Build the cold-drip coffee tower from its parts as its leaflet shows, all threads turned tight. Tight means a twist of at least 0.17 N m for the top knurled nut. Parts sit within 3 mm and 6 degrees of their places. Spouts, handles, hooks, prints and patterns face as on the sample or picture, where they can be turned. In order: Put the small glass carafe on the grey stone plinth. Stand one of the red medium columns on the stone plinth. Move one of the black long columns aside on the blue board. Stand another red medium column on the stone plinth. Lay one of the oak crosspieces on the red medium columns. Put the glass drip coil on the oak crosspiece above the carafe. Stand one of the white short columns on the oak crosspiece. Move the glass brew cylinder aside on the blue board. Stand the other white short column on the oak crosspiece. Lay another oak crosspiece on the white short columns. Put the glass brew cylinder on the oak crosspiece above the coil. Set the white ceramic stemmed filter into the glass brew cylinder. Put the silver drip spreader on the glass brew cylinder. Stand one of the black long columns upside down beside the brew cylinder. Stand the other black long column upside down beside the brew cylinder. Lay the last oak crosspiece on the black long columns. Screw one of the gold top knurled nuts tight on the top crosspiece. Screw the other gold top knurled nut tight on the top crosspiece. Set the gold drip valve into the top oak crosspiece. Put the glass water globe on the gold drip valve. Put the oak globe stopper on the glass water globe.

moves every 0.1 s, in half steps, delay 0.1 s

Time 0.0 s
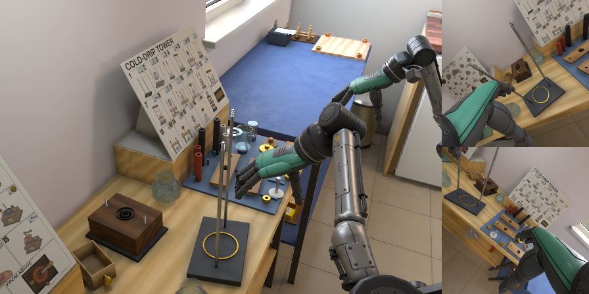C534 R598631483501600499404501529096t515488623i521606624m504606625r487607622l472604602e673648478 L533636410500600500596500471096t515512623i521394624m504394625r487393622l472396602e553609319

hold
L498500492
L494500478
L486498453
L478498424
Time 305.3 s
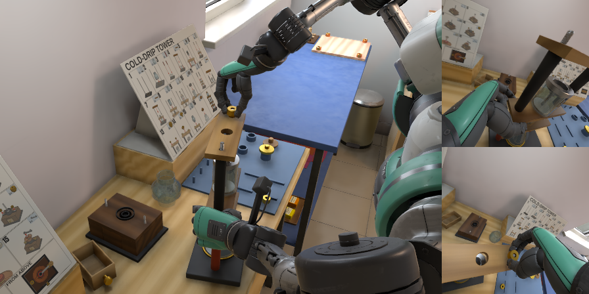C534 R514608445501600501425500567014t517532624i524561625m506561625r490542556l478542551e591550490 L507650411514553584599501483035t515488624i514422625m506455562r490457556l478458551e533574302

R498500501500494500500t500499500i500501500m500501500
R499500503500492500500t500499500i500501500m501501500
R500500500500490500500t501499500i500502500m500502500
R500498500500488500500t501499500i500502500m500503500
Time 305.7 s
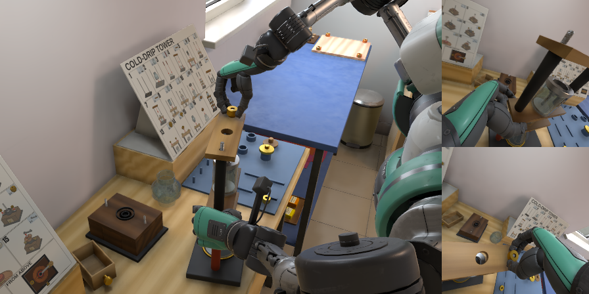C534 R514608445501600501422500563018t517529624i525563625m506562625r490542556l478542551e592550491 L507650411514553584599501483035t515489624i514423625m506455562r490457556l478458551e533574302

R500494500t500494500i499506500m500507500r500499502l500499501e508496502
R500488500t499493500i499509500m501509500r500499504l501498503
R500476500t498494500i499506500m501506500l501498506
R500468500t498498500m500502500r500499506l500499504
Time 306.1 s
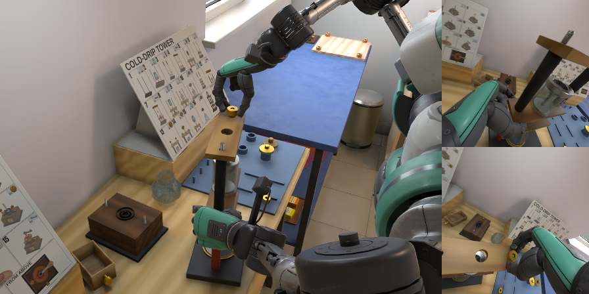C534 R514607445501600501419500559030t517525624i524569625m506569625r490541558l478541552e593550492 L507650411514553584599501483035t515489624i514423625m506455562r490457556l478458551e534574302

R500466500
R502470499r500499505l500500502
R500478500r500500502
R500490500r500500502
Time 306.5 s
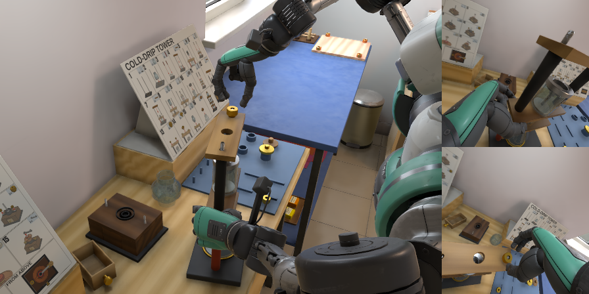C534 R514600445501600501419500559034t515522624i524571625m506572625r490540564l478540557e594549492 L507650411514553584599501483035t515489624i514423625m506455562r490457556l478458551e533574302

Rl501500501 Lt501467493
Rl501500501
hold
R500498500l500499501
R499500503t500499500
R501504509
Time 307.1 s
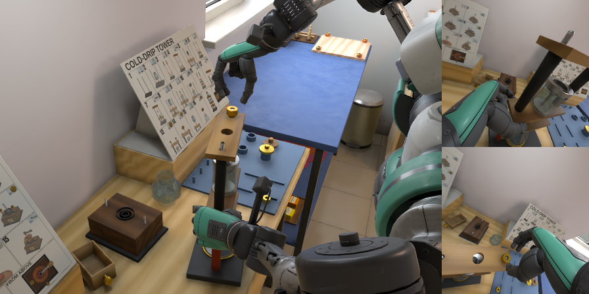C534 R514599445501600501419500559034t515522624i524571625m506572625r490540566l478539559e594549492 L507650411514553584599501483035t514489624i514423625m506455562r490457556l478458551e533574302

R506512520
R513524539500498500500
R519538557e534518543
R522560562500492500500
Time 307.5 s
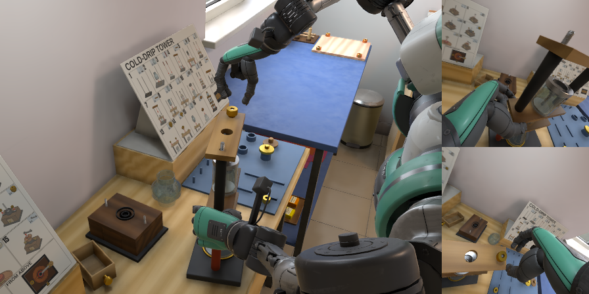C534 R516602451501600501419500558035t515522624i524571625m506572625r490540566l478539559e596550495 L507650411514553584599501483035t515489624i514423625m506455562r490457556l478458551e533574302

R523578559500488500500
R519596549500482500500
R516604540500478500500e525550548
R515608531500474500500e523548540
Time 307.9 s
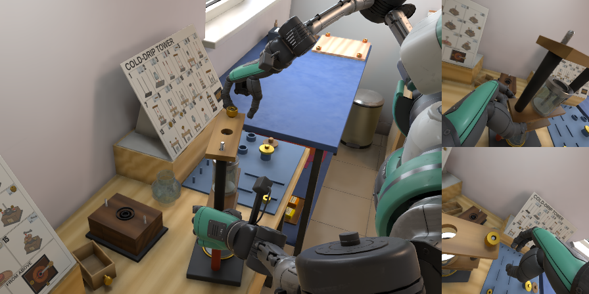C534 R520619462500600501413500550035t515522624i524571625m506572625r490540566l478539559e603559506 L507650411514553584599501483035t514489624i514423625m506455562r490457556l478458551e533574302

R516610530500474500500e521552537
R516612530500474500500e520558535
R515612531500474500500e522570538
R515612531500474500500e523580537
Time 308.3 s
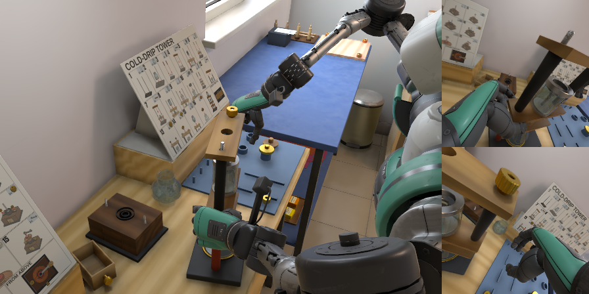C534 R523643468501600501405500532035t515522624i524571625m506572625r490540566l478539559e608569514 L507650411514553584599501483035t514489624i514423625m506455562r490457556l478458551e533574302

R519610531500476500500e528586534
R528606525500478500500e537588529 Le498500501
R539600521500480500500e542578521
R554592511500484500500e554566518
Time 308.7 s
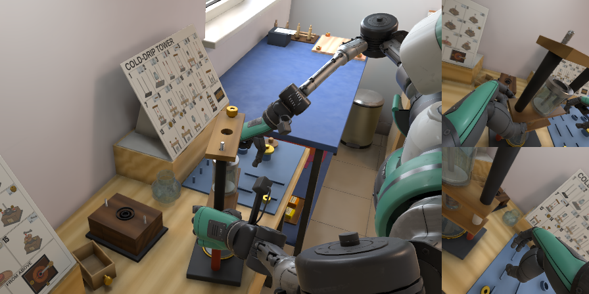C534 R528665474501600501401501516035t515522624i524571625m506572625r490540566l478539559e613587521 L507650411514553583599501483035t514489624i514423625m506455562r490457556l478458551e534574302

R566586504498488501500e556560510
R566574499498492501500e553550505
R556564498500496500500e547544504
R538550500500498500500e528532499
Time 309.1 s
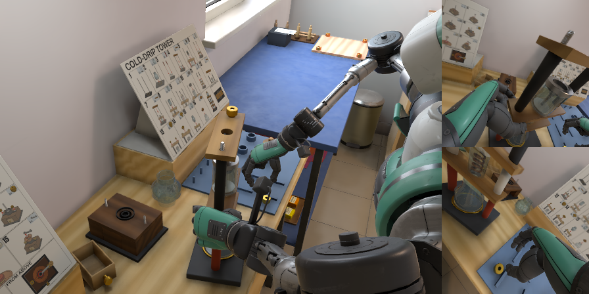C534 R541682475501600500400501507035t515522624i524571625m506572625r490540566l478539559e624599524 L507650411514553584599501483035t514489624i514423625m506455562r490457556l478458551e533574302

R521534499500498500500
R507518500
R503510501
R500502500
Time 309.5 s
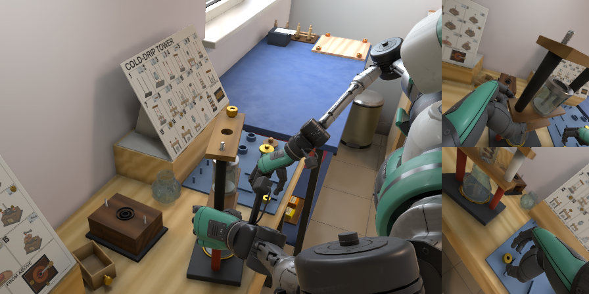C534 R545688474501600500400501506035t515522624i524571625m506572625r490540566l478539559e628604524 L507650411514553584599501483035t514489624i514423625m506455562r490457556l478458551e533574302

Lt500467493
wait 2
R500502500
R500506500
R500514500
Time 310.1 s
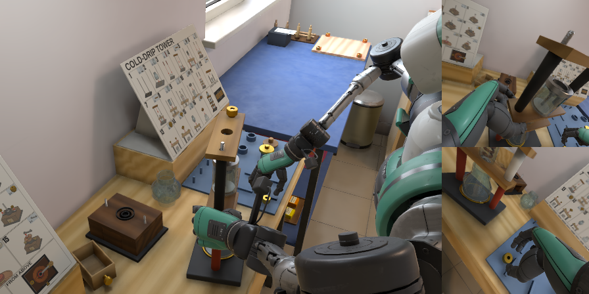C534 R545689474501600500400501506035t515522624i524571625m506572625r490540566l478539559e628604524 L507650411514553584599501484035t514489624i514423625m506455562r490457556l478458551e533574302

R499520498
R499524498
R500522500
R500516500
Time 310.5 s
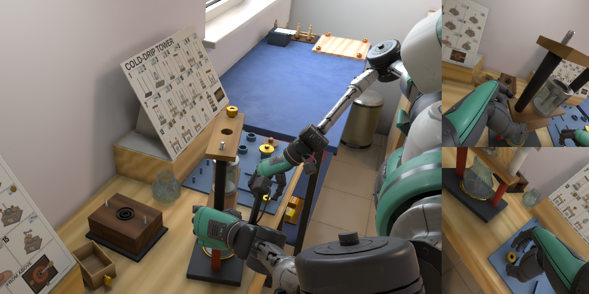C534 R545693474501600500400501506035t515522624i524571625m506572625r490540566l478539559e626605524 L507650411514553584599501484035t514489624i514423625m506455562r490457556l478458551e533574302

R500508500
hold
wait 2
R500500500t500505500i500496500m500495500
R500502500
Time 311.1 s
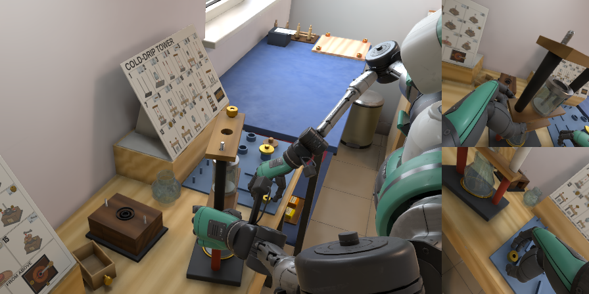C534 R545695474501600500400501506035t515522624i524571625m506572625r490540566l478539559e625606523 L507650411514553584599501484035t514489624i514423625m506455562r490457556l478458551e533574302

Ri500496500m500495500
R500502500t500504500i500496500m500495500
Rt500504500i500496500m500495500
Rt500504500i500496500m500495500
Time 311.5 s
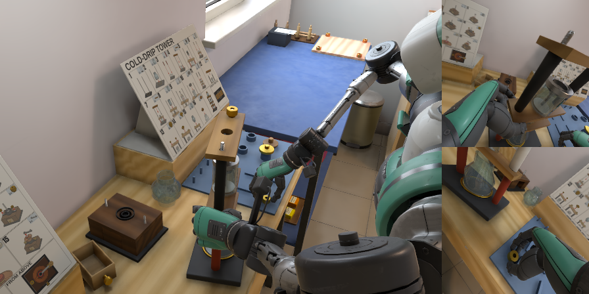C534 R545695474501600500400501506024t515527624i524566625m506565625r490540566l478539559e625606523 L507650411514553584599501484035t514489624i514423625m506455562r490457556l478458551e533574302

Rt500501500i500496500m500498500
Rt500499500i500495500m500500499
Rt500504499i500499500m500498499
Rt501510498i499499499m500496499r500500498l501501498
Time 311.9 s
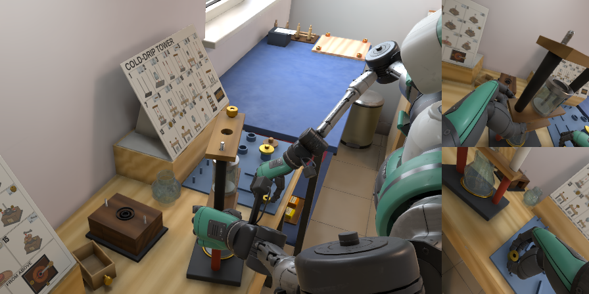C534 R545695474501600500400501506020t515528625i524562626m506562626r490540566l478539559e625606523 L507650411514553584599501484035t514489624i514423625m506455562r490457556l478458551e533574302

Rt501508498r500500497
R500496500t501508498i500498499m500496499r500500497l501501497
R498488501i500496499m500496498r500500497
R494472499500496500500t500507498m500495498r500500497l500500498
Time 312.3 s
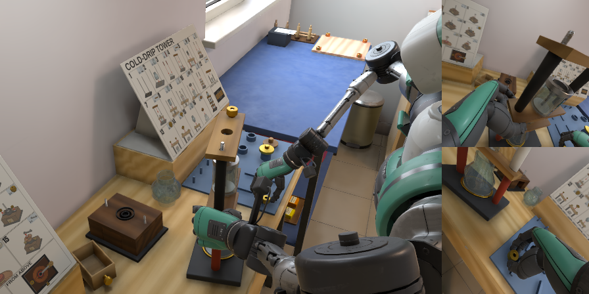C534 R545695474501600500400501506018t516530624i523564625m506562626r490540564l479540557e625606523 L507650411514553584599501484035t514489624i514423625m506455562r490457556l478458551e533574302

R491454496500492500500r500500497l500500498
R482432495500486500500t500508498r500500497l500500498
R477416493500478500500t500509498i499496499r500501497l500501498e508462502
R469402491500472500500t500510498i499495499m500495498r500501497l500501498
